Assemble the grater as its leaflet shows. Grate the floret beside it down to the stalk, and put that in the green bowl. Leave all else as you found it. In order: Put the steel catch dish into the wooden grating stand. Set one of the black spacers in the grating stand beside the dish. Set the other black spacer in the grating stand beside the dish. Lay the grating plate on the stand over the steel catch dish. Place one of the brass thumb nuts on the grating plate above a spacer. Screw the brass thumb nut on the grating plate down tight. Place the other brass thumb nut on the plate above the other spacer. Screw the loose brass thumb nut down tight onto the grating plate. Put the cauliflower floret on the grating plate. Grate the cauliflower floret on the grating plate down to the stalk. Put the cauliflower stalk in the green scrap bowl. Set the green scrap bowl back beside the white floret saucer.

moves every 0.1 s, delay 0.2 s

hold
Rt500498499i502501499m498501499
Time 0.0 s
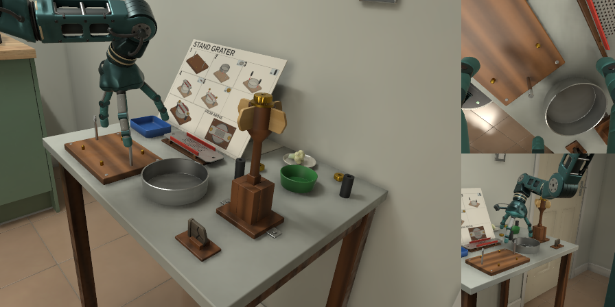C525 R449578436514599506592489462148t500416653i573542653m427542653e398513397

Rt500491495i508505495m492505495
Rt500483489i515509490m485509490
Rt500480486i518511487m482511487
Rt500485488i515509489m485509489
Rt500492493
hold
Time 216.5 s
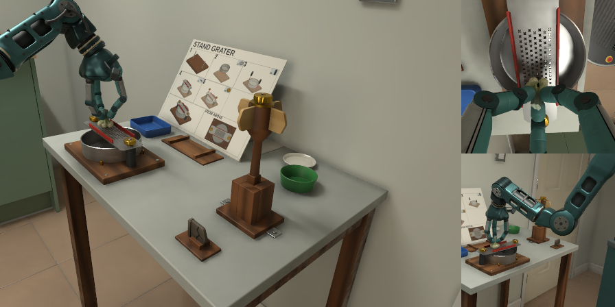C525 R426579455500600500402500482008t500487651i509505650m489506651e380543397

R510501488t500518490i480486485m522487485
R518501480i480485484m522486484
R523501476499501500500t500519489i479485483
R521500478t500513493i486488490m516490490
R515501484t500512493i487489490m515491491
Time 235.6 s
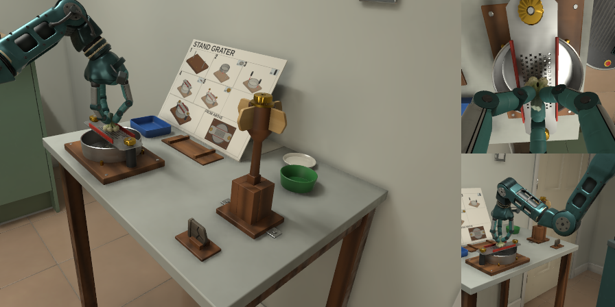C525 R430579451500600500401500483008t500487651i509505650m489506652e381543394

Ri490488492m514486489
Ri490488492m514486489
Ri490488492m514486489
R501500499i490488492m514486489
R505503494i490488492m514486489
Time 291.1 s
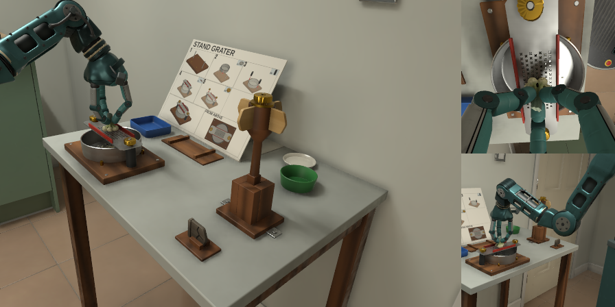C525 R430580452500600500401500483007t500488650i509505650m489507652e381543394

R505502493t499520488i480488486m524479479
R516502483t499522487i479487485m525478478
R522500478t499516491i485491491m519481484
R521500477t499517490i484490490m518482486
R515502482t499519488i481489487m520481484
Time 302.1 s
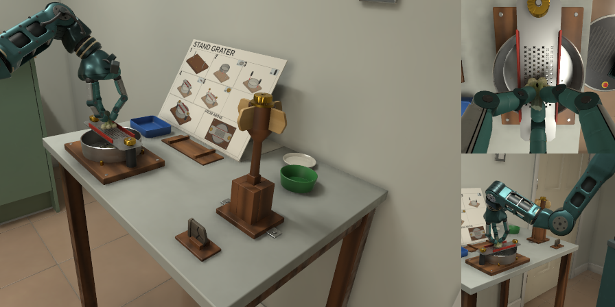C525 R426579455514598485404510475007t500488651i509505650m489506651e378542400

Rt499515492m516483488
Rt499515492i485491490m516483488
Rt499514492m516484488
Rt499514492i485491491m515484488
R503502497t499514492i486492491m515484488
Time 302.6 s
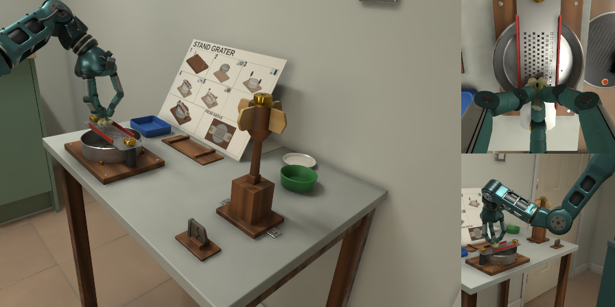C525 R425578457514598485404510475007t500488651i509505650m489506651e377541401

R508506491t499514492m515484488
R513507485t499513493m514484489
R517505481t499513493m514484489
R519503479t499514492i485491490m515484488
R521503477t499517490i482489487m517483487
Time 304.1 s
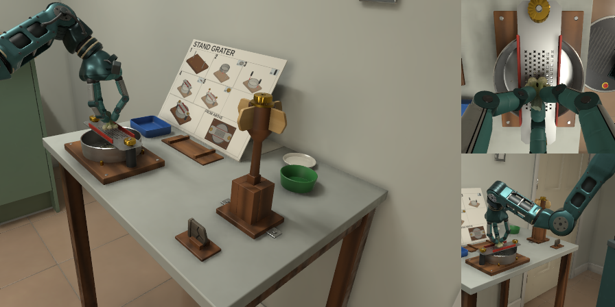C525 R427579454514598485404510475007t500488651i509505650m489506652e378542399

R511506488t499514493i486491491m514485489
R517504481t499513493i486492491m514485489
R520503478t499514492i485491490m515484489
R521503476t499516490i483489488m516484488
R520501479t499519489i480488486m520482485
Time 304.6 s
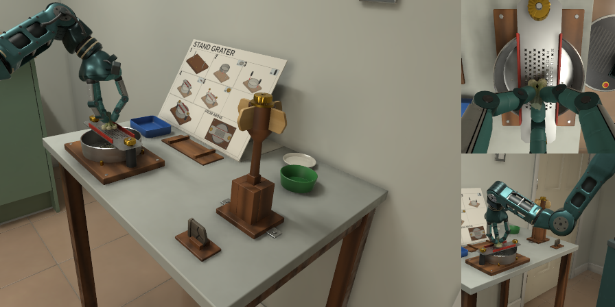C525 R430580451514598486404510475008t500487651i510506650m489506651e378542398

R518495482t499517490i481489487m519482486
R508496492t499519489i479487485m521481484
R493500507t499514492i485491490m514485489
R482503519t499514493i486491491m514485490
R477503525t499513493m513485490
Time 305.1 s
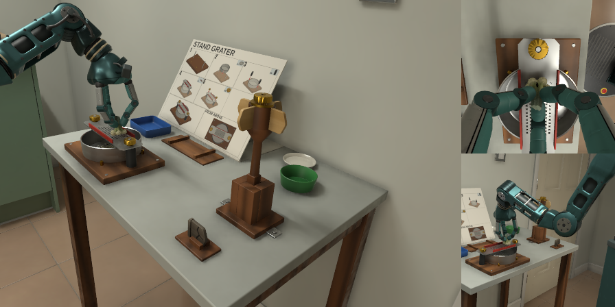C525 R436579444514598485404510475007t500488651i509505650m489506652e380544394

R477499525t499513493i486492492m513485490
R477496524t499513493i487492492m513485490
R486498515t499513493i488492492m513486490
R499503501t499512493m512486490
R511507488t499512493m512486490
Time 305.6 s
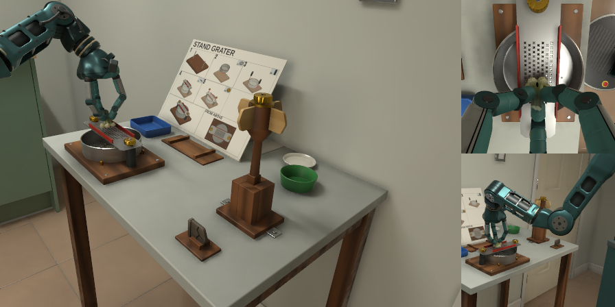C525 R426579455515598485404510475008t500488651i510506650m489506652e378542399

R517504481t499512494i488493493m512486491
R520501479t499512493i488492492m512486490
R520500479t499513493i487492492m513486490
R518498481t499513493i487492492m513486490
R516493484t499513493i487492491m513486490
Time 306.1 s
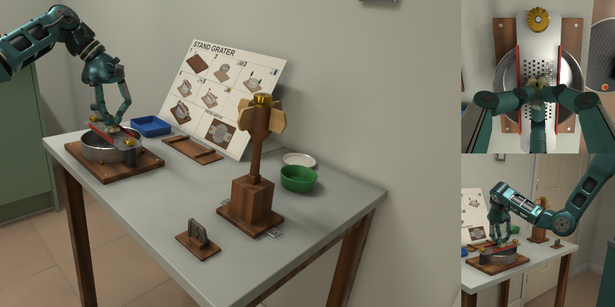C525 R433581448514598485404510475008t500487651i510506650m489506652e379543396

R507494493t499513493i487492491m513486490
R493500507t499513493m513486490
R482504519t499513493i487492492m513486490
R477503524t499513493i486491492m513485490
R477499525t499513493m513485490
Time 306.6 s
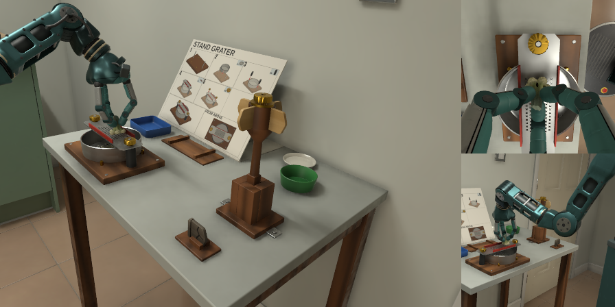C525 R435580446514598485404510475008t500487651i510506650m489506652e380544394

R478495524t499513493i486491491m513486490
R486497514t499513493i487491491m513486490
R499503500t499513493i487492491m513486490
R511507488t499512493m512486490
R517505482t499512494m512486491
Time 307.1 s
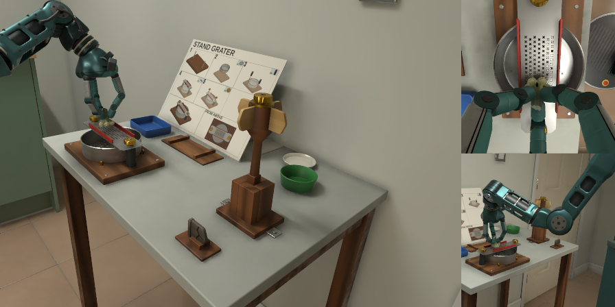C525 R426579456515598485404510475008t500487651i509505650m489506652e378541400

R519503478t499514493i486491491m514485490
R521503477t499517490i481488487m518483487
R520501479t499520488i478487484m521481483
R518496482t499518489i480488485m519482485
R508496491t499519488i479487484m520482484
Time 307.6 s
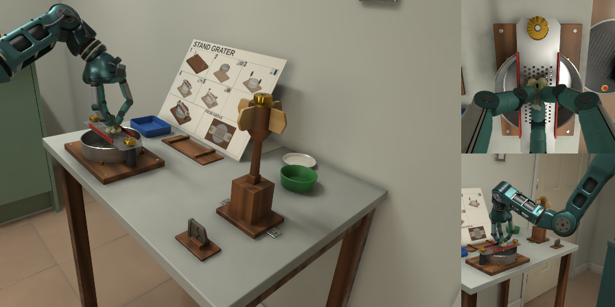C525 R434580447514598486404510475007t500487651i509505650m489506651e379543395

R493501506t499517490i482488487m517483487
R482504519t499516491i483489488m516484488
R477503525t499514492i485490489m514485489
R477499525t499514492i485490490m515485489
R477496524t499515492i484490489m516484488
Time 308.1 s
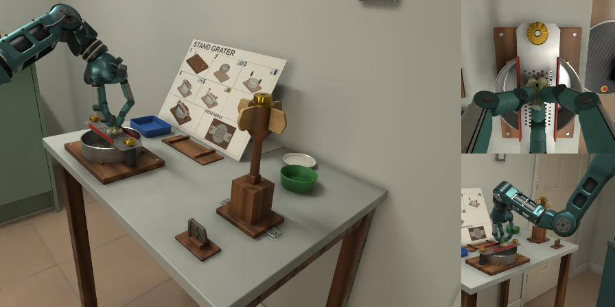C525 R433580448514598485404510475007t500488651i509505650m489506651e379543395

R483495518t499515492i485490490m515484489
Rt499515492i485490490m515484489
R498499502t499515492i485490490m515485489
Rt499514492i485490490m514485489
Rt499514492i485491490m514485489
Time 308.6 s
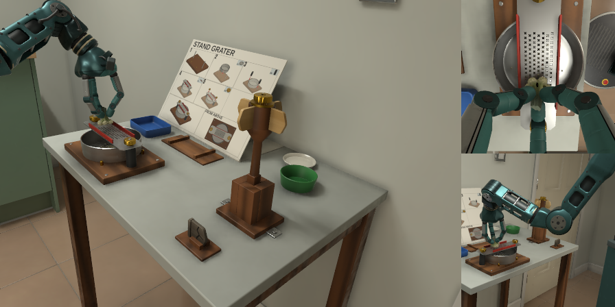C525 R425579457514598485404510475007t500488651i509505650m489506652e377541401

R503502497t499514493i486491491m514485490
R508506491t499514493i486491491m514485490
R513508485t499514493i486491491m514485490
R517505481t499514492i486491491m513485489
R519503479t499514492i486491490m514485489
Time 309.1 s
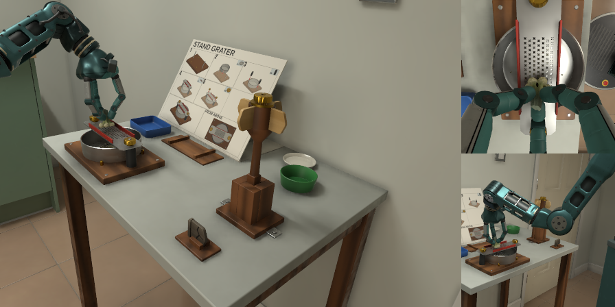C525 R428580454514598486404510475008t500487651i509505650m489506652e378542399

R521504477t499516491i484489489m515485489
R520502478t499518489i480488486m518483487
R518496482t499518490i481488487m518483487
R508496491t499519488i479487485m519482486
R494500507t499517490i482488487m517483487
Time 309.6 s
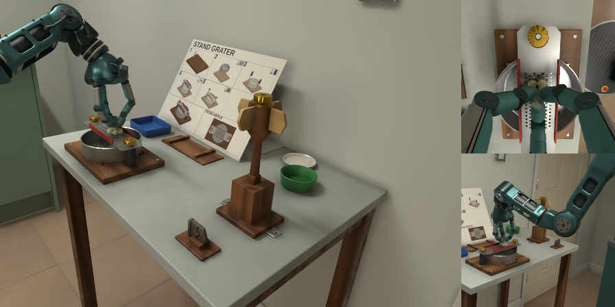C525 R436580445514598486404510475007t500488651i509505650m489506651e380544394

R482504519t499514493i486491491m513486491
R477503525t499513493i486491491m513486491
R477499525t499514492i487491491m513486490
R477496524t499514492i486491490m514485489
R486498515t499516491i484489489m516484488
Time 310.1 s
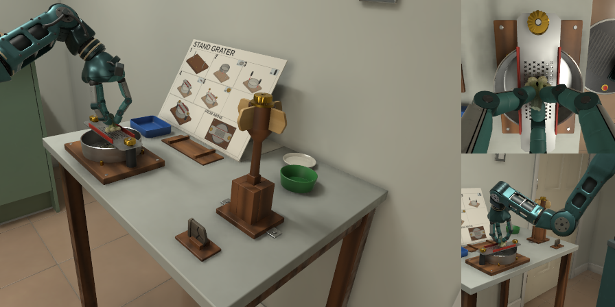C525 R429580452514598485404510475008t500487651i509505650m489506652e378542398

R499503501t499513493i488492492m512486491
R511507488t499512493i488492492m512487491
R517504481t499512493i488492492m511487491
R519503478t499513493i487491492m512486491
R521504477t499517490i483489488m516484488
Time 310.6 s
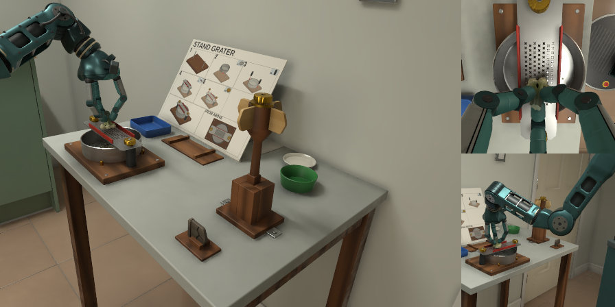C525 R429580452514598486404510475008t500487651i510505650m489506651e378542398

R520501479t499520488i479486484m520482484
R518496482t499522486i477485482m522481482
R508494493t499516491i483489489m516484489
R493501507t499517490i482488487m517484487
R482504519t499515492i485490490m514485490
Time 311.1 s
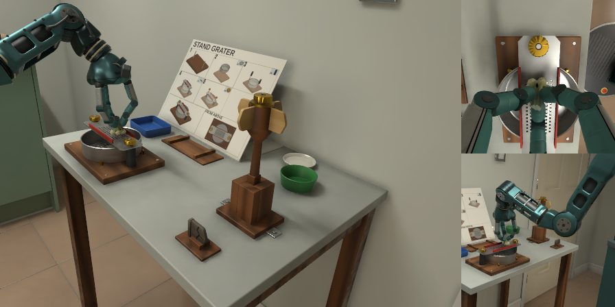C525 R438579443514598486404510475007t500488651i509505650m489506651e380544393

R477503524t499515492i485490490m514485490
R477499525t499515492i485490490m514485490
R477496524t499515491i484489489m515484488
R485498515t499514492i486490490m513485489
R499503501t499514493i486491491m513486490
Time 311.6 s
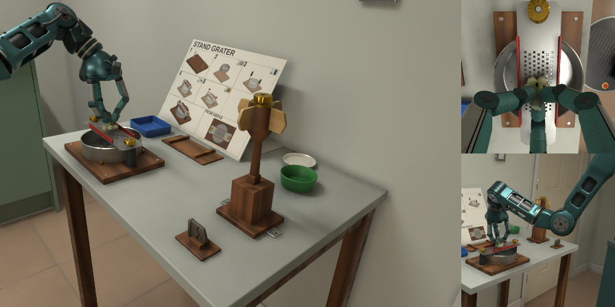C525 R427580454514598485404510475007t500487651i509505650m489506652e378542399

R511507488t499514493i487491491m513486490
R518504481t499514492i487491491m513486490
R520503478t499515492i486490490m513485490
R521504477t499517490i483489488m515484488
R520502478t499520488i480487485m519483486
